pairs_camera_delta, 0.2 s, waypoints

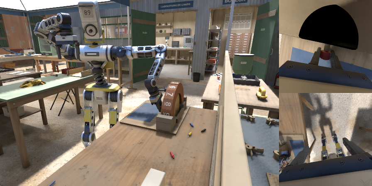R -416 -211 1029, 1 96 30, -98 -5 19, 110. L 153 111 1228, 39 84 38, -40 53 -75, 31. Base. Camera 507, -1 -96 -30

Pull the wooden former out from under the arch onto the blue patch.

R: position x=+0 y=+0 z=+0 | L: position x=-17 y=+0 z=+7 rotation rx=+0.5 ry=-0.2 rz=-0.3 grip=-30 | base forward=+1 left=+0 turn_left=+0.0
